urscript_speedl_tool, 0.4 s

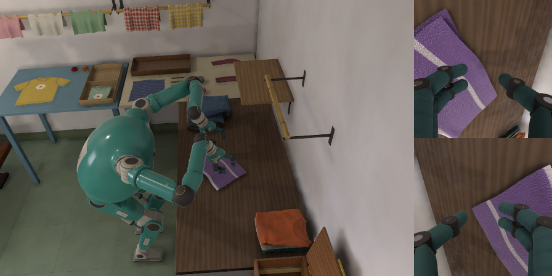R 46 1278 1193, 53 85 4, -85 53 -5, 40, tips 0 -29 145, 12 28 146, -12 28 147. L 5 1275 1394, 52 85 2, 85 -52 5, 40, tips 0 30 146, 12 -28 147, -12 -28 146. Base. Camera 2170, -3 67 74, 100 5 0

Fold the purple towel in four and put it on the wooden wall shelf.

speedl(in_tool([0.000, 0.000, 0.000, 0.00, 0.00, 0.00]), a=5) # right
rq_move(173) # right
set_thumb([0.000, 0.000, 0.000]) # right
set_index([0.000, 0.000, 0.000]) # right
set_middle([0.000, 0.000, 0.000]) # right
speedl(in_tool([0.000, 0.000, 0.000, 0.00, 0.00, 0.00]), a=5) # left
rq_move(173) # left
set_thumb([0.000, 0.000, 0.000]) # left
set_index([0.000, 0.000, 0.000]) # left
set_middle([0.000, 0.000, 0.000]) # left
set_base([0.065, 0.103, -0.179])
